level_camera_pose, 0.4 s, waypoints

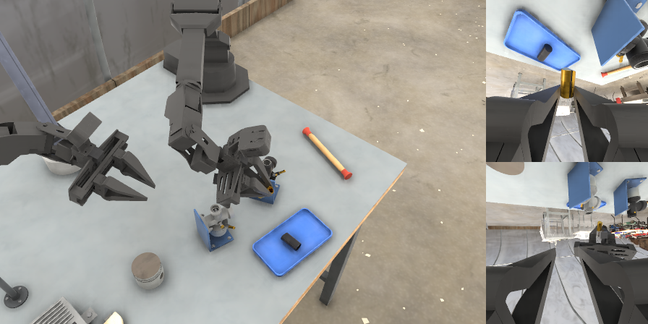R -181 566 431, 89 32 -32, 34 0 94, 28. L 43 618 469, 73 69 -2, 13 -11 99, 15. Camera 748, -1 75 66, 100 1 0
R455642358589532468534500594028 L511655367573569498513489599015

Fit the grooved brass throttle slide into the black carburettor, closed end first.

R455642358589533468534500594028 L509651378587548501504491599005
